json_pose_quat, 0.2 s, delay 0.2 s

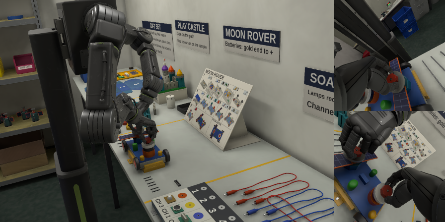R 191 -70 918, 0 0 -100, 97 25 0, 20, tips 4 23 103, 20 55 105, 5 56 105, -8 35 47, -18 35 43. L 192 65 918, 0 0 -100, 97 25 0, 21, tips 18 -22 104, 20 -56 105, 4 -55 105, -8 -36 47, -18 -35 42. Base. Camera -120 -1171 1451, 32 88 -35, 92 -38 -9
{"right": {"position": [0.191, -0.070, 0.918], "rotation": [0.001, -0.612, -0.791, -0.002], "gripper": 0.020, "thumb": [0.004, 0.023, 0.103], "index": [0.020, 0.055, 0.105], "middle": [0.005, 0.056, 0.105], "ring": [-0.008, 0.035, 0.047], "little": [-0.018, 0.035, 0.043]}, "left": {"position": [0.192, 0.065, 0.918], "rotation": [0.000, -0.613, -0.790, 0.000], "gripper": 0.021, "thumb": [0.018, -0.022, 0.104], "index": [0.020, -0.056, 0.105], "middle": [0.004, -0.055, 0.105], "ring": [-0.008, -0.036, 0.047], "little": [-0.018, -0.035, 0.042]}, "base": [0.000, 0.000, 0.000]}

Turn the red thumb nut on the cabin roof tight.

{"right": {"position": [0.190, -0.071, 0.919], "rotation": [0.001, -0.549, -0.836, -0.001], "gripper": 0.008, "thumb": [0.004, 0.022, 0.103], "index": [0.020, 0.056, 0.105], "middle": [0.005, 0.057, 0.105], "ring": [-0.008, 0.034, 0.047], "little": [-0.018, 0.034, 0.043]}, "left": {"rotation": [0.001, -0.549, -0.836, 0.000], "gripper": 0.008, "thumb": [0.018, -0.021, 0.104], "index": [0.020, -0.057, 0.105], "middle": [0.004, -0.056, 0.105], "ring": [-0.008, -0.037, 0.047], "little": [-0.018, -0.034, 0.043]}}
